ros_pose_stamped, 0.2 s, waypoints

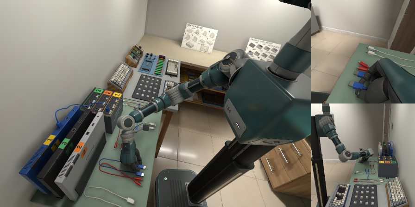R 394 30 15, -49 14 -86, 23 97 3, 3, tips 16 33 124, 16 58 125, 7 43 72, -10 40 65, -21 39 58. Base. Camera 440 329 716, -14 -72 -68, -99 4 16
pose: {position: {x: 0.3939, y: 0.0303, z: 0.0147}, orientation: {x: -0.111, y: -0.959, z: -0.044, w: 0.258}}
gripper: {position: 0.0032}
thumb: {thumb_x: 0.0163, thumb_y: 0.0326, thumb_z: 0.1243}
index: {index_x: 0.0157, index_y: 0.0584, index_z: 0.1253}
middle: {middle_x: 0.0067, middle_y: 0.0433, middle_z: 0.0725}
ring: {ring_x: -0.0097, ring_y: 0.0403, ring_z: 0.0646}
little: {little_x: -0.0210, little_y: 0.0393, little_z: 0.0582}
base: {forward: 0.0000, left: 0.0000, turn_left: 0.000}

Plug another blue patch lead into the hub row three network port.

pose: {position: {x: 0.3942, y: 0.0306, z: 0.0303}, orientation: {x: -0.110, y: -0.960, z: -0.044, w: 0.255}}
gripper: {position: 0.0000}
thumb: {thumb_x: 0.0173, thumb_y: 0.0506, thumb_z: 0.1183}
index: {index_x: 0.0188, index_y: 0.0414, index_z: 0.1183}
middle: {middle_x: 0.0067, middle_y: 0.0433, middle_z: 0.0695}
ring: {ring_x: -0.0097, ring_y: 0.0403, ring_z: 0.0616}
little: {little_x: -0.0210, little_y: 0.0393, little_z: 0.0552}
base: {forward: -0.0001, left: -0.0001, turn_left: 0.000}
